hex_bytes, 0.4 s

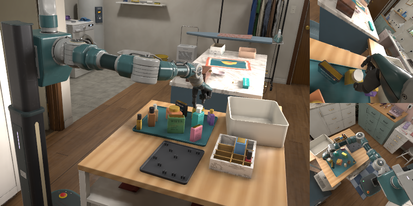R 244 533 1362, 1 100 2, 68 -2 74, 37, tips 15 11 124, 15 82 125, 6 43 74, -10 40 66, -21 39 60. Base. Camera 618, 2 37 93, 100 -4 0

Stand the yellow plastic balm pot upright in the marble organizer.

8047F989B8078047E4AA98008328007FF7D4800800800800800800800800800800800800800
